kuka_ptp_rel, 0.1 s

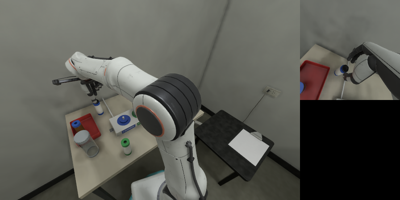R joints -32 13 90 -33 52 17, 634 321 153, 0 -1 -100, 98 18 0, 55, tips 21 28 177, 34 105 178, 9 105 178, -14 57 93, -30 56 84. Torso joints 315. Camera 22 134 609, 72 -21 -67, -28 -96 0

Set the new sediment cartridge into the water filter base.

PTP_REL {A1 -0.07, A2 0.21, A3 1.14, A4 -0.08, A5 -1.48, A6 1.16}
GRIP(55.6)
